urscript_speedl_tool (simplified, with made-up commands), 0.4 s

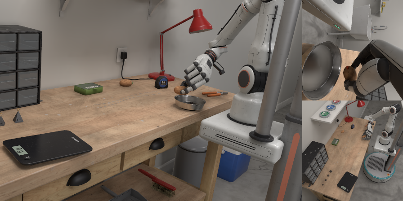R 193 379 1515, -72 69 -7, 11 1 -99, 18, tips 21 38 176, 22 92 178, 9 64 90, -15 60 80, -31 59 72. Camera 473, 4 28 96, 99 -12 0

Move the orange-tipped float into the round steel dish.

speedl(in_tool([0.099, -0.052, -0.047, 0.00, 0.00, 0.02]), a=5)
rq_move(249)
set_thumb([0.000, 0.000, 0.000])
set_index([0.000, 0.000, 0.000])
set_middle([0.000, 0.000, 0.000])
set_ring([0.000, 0.000, 0.000])
set_little([0.000, 0.000, 0.000])
